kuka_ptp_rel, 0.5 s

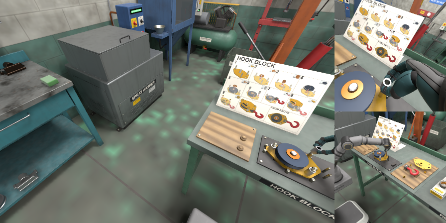R joints 45 37 22 71 31 57 -41, 574 -142 84, -5 42 -91, 99 13 0, 15, tips 12 25 104, 20 53 105, 5 52 105. Torso joints 464. Base. Camera 9 202 570, 61 38 -69, 53 -85 0

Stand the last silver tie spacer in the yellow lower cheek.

PTP_REL {A1 0.69, A2 2.34, A3 0.55, A4 3.36, A5 0.98, A6 -4.36, A7 -3.84}
GRIP(0.3)
